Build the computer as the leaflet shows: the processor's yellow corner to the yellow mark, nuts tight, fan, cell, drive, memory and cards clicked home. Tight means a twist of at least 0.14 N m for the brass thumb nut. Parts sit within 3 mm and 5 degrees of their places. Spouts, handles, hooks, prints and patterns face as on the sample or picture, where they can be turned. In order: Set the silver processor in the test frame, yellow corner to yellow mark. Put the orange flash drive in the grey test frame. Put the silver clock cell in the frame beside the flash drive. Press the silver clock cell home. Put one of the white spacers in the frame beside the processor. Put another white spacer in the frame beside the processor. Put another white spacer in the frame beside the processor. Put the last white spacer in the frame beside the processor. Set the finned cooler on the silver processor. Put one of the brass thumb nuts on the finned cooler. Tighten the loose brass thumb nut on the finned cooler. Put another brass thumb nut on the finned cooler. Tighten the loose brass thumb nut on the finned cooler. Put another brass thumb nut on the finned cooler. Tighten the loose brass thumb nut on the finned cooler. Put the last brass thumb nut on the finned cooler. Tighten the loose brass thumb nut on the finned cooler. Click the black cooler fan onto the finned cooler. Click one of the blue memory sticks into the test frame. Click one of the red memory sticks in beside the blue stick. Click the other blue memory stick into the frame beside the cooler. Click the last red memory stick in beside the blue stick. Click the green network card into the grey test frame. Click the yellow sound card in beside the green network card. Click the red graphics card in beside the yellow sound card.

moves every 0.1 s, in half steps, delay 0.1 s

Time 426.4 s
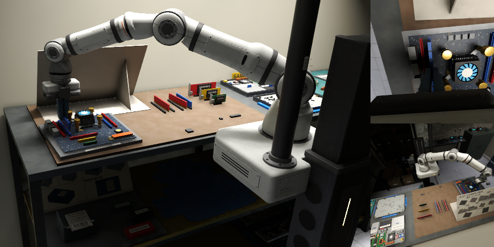C523 R405630546500600500583500555004e493544533

R500510500
R500510500
R500514500
R500520500
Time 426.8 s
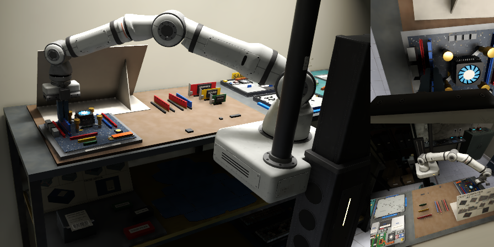C523 R405631546500600500583500555004e493545533

R500528500
R500538500500500500500
R500546500
R500550500
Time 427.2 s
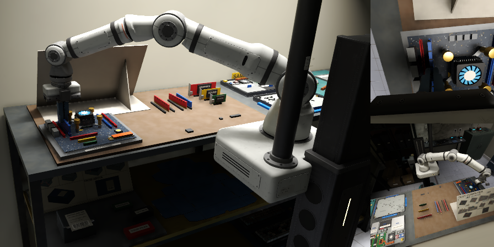C523 R405632546499600500583501555004e493545533

R500548500
R500550500
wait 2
R500544500
R500536500
